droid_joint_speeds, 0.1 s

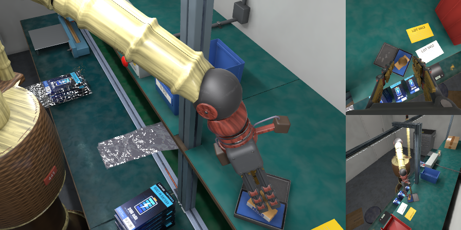R joints 4 14 46 58 10 37 146, 808 -19 448, 42 7 -90, 38 -92 11, 58. Torso joints 389. Camera 750 -435 1044, -23 67 -71, 95 32 0

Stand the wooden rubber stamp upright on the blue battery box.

[-0.01, 0.09, 0.01, -0.03, 0.01, -0.07, -0.01, 0.56, 0.000]
